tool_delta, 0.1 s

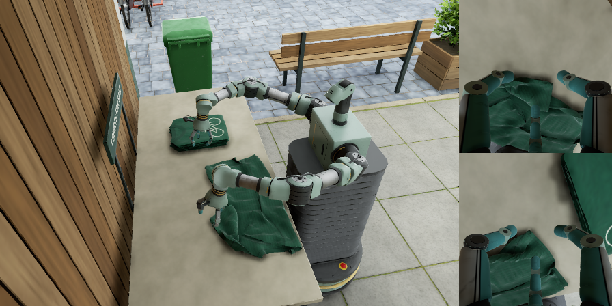R -204 1154 1441, -18 98 -5, 71 16 69, 70, tips 0 -43 147, 37 22 146, -37 22 147. L -116 1133 916, -24 97 0, -94 -23 26, 80, tips 0 48 147, 41 -24 147, -41 -24 147. Base. Camera 2117, -2 65 76, 100 4 0

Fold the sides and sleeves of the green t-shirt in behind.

R496500504499500479499t500500500i500499500m500500500 L482495501503498519497t500499500i499501500m501501500 B500500500
